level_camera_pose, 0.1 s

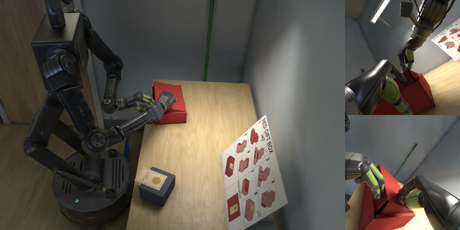R -10 990 1185, 19 84 52, 31 -55 78, 0, tips 15 46 122, 24 51 126, 6 50 125, -10 41 61, -22 40 55. L -85 1013 1188, 86 50 8, -49 87 -7, 59, tips 6 22 118, 19 -51 125, 8 -53 125, -10 -43 56, -21 -42 51. Base. Camera 1888, 1 67 74, 100 -2 0
R497748546519584552531445578000t500500500i500500500m500500500r500500500l500500500 L479753547586550508451587493059t500500500i500500500m500500500r500500500l500500500 B500500500

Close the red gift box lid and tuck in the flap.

R497751547518584551532446578000t501511495i497491496m499493496r500500499 L476752547586550508451587493062i500497501m501499501r500501500
